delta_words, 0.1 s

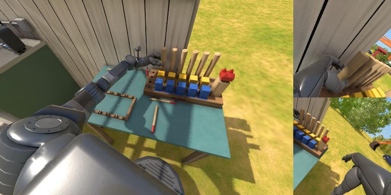R 486 270 95, 4 98 17, 27 -17 95, 96, tips 15 -12 123, 23 106 124, 6 106 125, -10 40 67, -21 39 60. L 92 455 622, 92 31 -24, -25 0 -97, 25, tips 15 -26 124, 24 -65 125, 6 -67 125, -10 -42 56, -22 -42 51. Base. Head 31 50. Camera 602, -3 80 59, 100 3 0

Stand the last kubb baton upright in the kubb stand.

R right 0t500500500i499500500m499500500r500500500l500500500 L left 20 up 16 away 4 open 1t500500500i500499500m500499500r500500500l501500500 B500500500
